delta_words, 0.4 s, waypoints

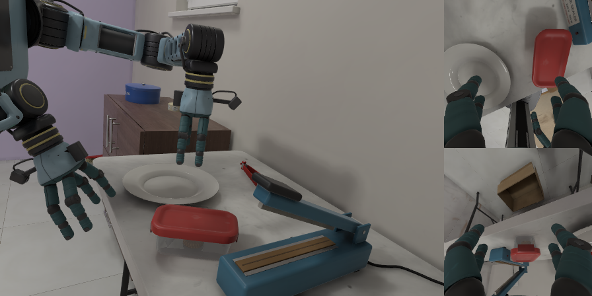R -206 311 504, 55 83 1, -2 0 100, 105, tips 19 -61 131, 19 61 131, -19 61 132, -19 -61 131. L -37 207 625, 1 100 0, 1 0 -100, 112, tips 18 66 131, 19 -66 131, -19 -66 131, -19 66 131. Camera 387, 4 30 95, 99 -14 0

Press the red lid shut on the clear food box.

R right 1 open 1t500499500i500500500m500500500r500500500 L left 2 up 2 away 7 tipaway 0t500500501i500500500m500500500r500500500
